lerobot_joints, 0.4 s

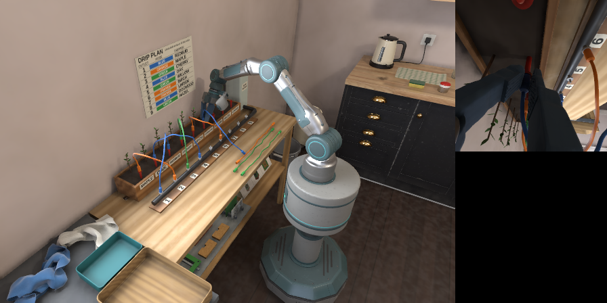R joints 28 42 74 31 67 -100, 665 -205 138, 22 42 -88, -85 52 4, 12. Torso joints 92. Base. Camera 170 1177 1001, 21 -78 -60, -97 -25 -1
{"j1.pos": 28.1, "j2.pos": 42.4, "j3.pos": 74.3, "j4.pos": 31.2, "j5.pos": 67.0, "j6.pos": -99.6, "grip.pos": 13, "t1.pos": 92.1, "forward.pos": 0.0, "left.pos": 0.0, "turn_left.pos": 0.0}

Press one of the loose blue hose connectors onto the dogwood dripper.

{"j1.pos": 28.2, "j2.pos": 42.2, "j3.pos": 74.3, "j4.pos": 31.2, "j5.pos": 66.9, "j6.pos": -99.4, "grip.pos": 0, "t1.pos": 92.3, "forward.pos": 0.0, "left.pos": -0.1, "turn_left.pos": 0.0}
